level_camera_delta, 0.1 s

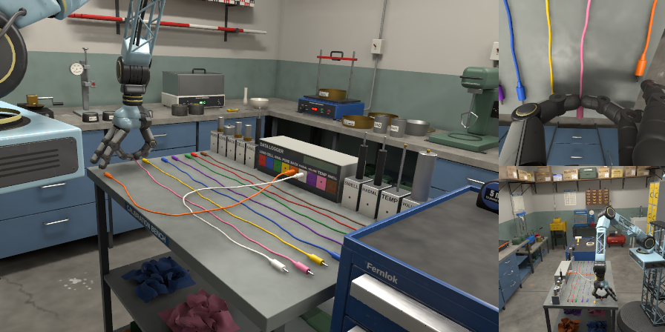R -356 363 1190, -3 100 -2, -75 -3 -66, 0, tips 0 -14 158, 30 108 169, 0 8 160, -30 111 168. Base. Camera 1242, 2 29 96, 100 -6 0

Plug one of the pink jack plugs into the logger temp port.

R501499500t500505498i500492505m500493496r500497502 B500500500
